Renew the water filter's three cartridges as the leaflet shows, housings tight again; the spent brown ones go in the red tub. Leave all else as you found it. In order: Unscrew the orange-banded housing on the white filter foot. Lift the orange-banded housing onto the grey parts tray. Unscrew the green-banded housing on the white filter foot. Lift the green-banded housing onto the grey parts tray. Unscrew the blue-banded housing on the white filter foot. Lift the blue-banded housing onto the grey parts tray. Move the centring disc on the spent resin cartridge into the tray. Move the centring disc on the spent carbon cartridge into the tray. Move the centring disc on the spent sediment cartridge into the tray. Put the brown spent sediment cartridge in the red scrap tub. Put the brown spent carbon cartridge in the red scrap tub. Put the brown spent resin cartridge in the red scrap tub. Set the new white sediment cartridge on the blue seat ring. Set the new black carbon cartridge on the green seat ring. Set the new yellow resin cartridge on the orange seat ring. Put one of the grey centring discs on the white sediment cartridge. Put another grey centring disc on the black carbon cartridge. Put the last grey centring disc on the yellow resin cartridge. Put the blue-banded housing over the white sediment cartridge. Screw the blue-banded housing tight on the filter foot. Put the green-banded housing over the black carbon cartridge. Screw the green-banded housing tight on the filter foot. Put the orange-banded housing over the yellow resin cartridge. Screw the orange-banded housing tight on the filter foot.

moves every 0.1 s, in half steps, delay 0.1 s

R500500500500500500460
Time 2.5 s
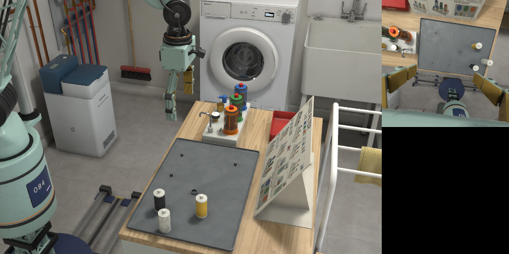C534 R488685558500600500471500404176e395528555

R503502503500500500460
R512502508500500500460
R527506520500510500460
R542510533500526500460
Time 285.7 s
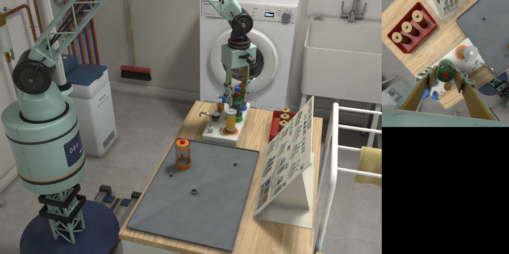C534 R545724638500600500408500461056e459559627

R500500500502582499500
R500500500502584499500
R500502500502584499500
R500500500502582499500
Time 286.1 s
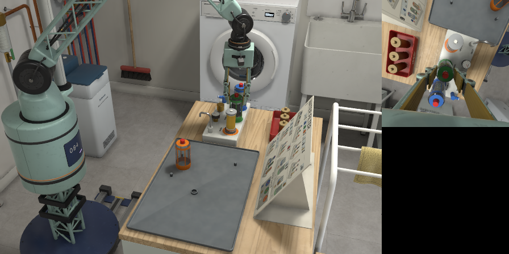C534 R545724638499600500402500520056e459559627

R500500500502582499500
R500500500500582500500
R500502500500580500500
R500500500500566500500
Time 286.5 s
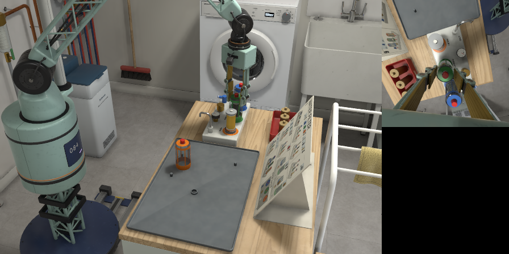C534 R545724638500600500430500571056e459559627

R500500500500548500500
R500500500500526500500
hold
hold
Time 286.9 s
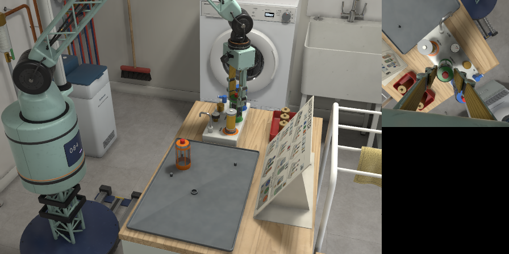C534 R545724638500600500454500589056e459559627

hold
R500500500500498500512
R500500500500494500500
R500500500499482498500
R500500500499466498500
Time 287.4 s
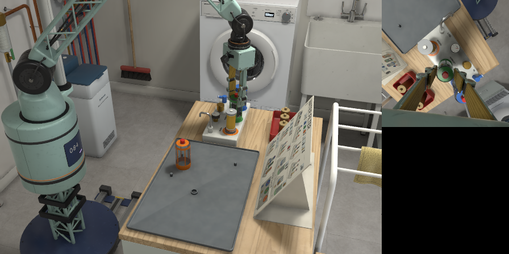C534 R545724638500600500452500588063e459559627

R500500500500444500500
R500500500500426500500
R500500500500418500500
R500500500500418500500
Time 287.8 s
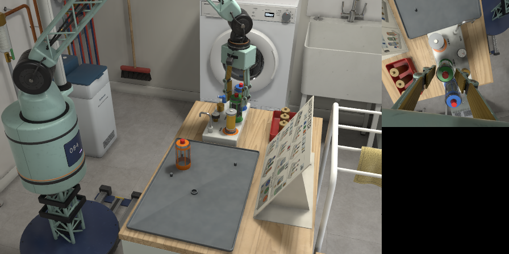C534 R545724638500600500419500559068e459559627

R502500499500418500500
R500500500500418500500
R500500500500418500500
R500500500498418501500
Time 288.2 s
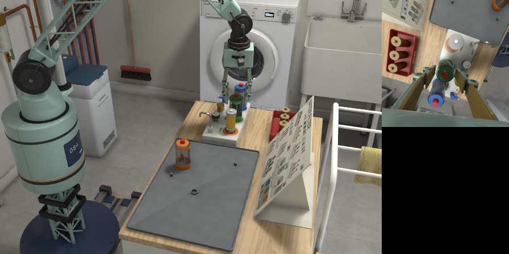C534 R545724638500600500400500504068e459559627

R500500500498418501500
R501500502500416500500
R500500500500418500500
R500500500500418500500
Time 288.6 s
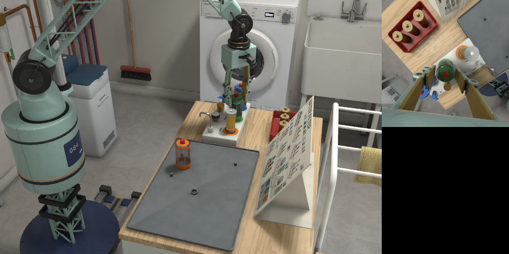C534 R545724638500600500416500446068e459559627

R500500500500418500500
R500500500500418500500
R500502500500418500500
R500500500500418500500
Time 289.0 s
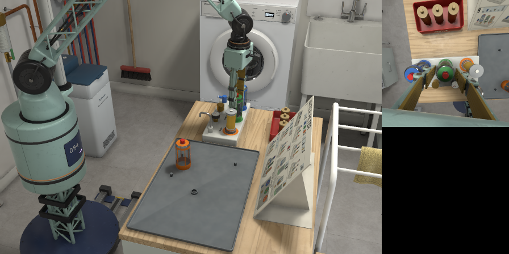C534 R545724638500600500460500408068e459559627

R500500500500418500500
R500500500500418500500
R500500500499418498500
R500500500499418498500
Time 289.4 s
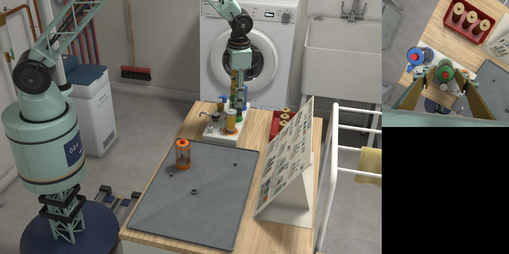C534 R545724638500600500519500402068e459559627

R500500500500418500500
R500498500500418500500
R500500500498418501500
R500500500498418501500
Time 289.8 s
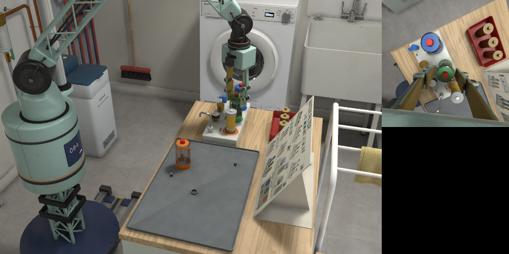C534 R545724638500600500571500429068e459559627

R500500500500418500500
R499502498500418500500
R499498498500418500500
R501500502500420500500
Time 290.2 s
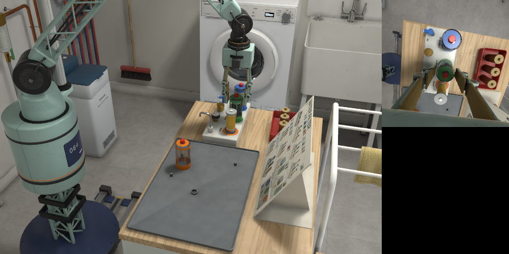C534 R545724638500600500598500482068e459559627

R500500500500434500500
R500500500500452500480
R502500499500474500500
R500500500
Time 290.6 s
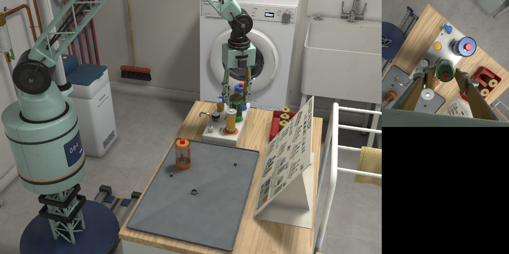C534 R545724638500600500597500525068e459559627

R498500501500514500500
R500500500500534500500
R500500500500556500500
R500500500500574500500
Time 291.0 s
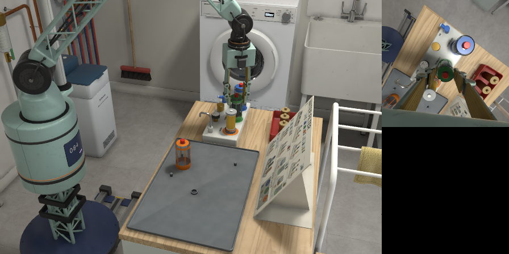C534 R545724638500600500599500511057e459559627

R500500500500582500500
R500500500500580500500
R500500500500580500500
R500500500500580500500
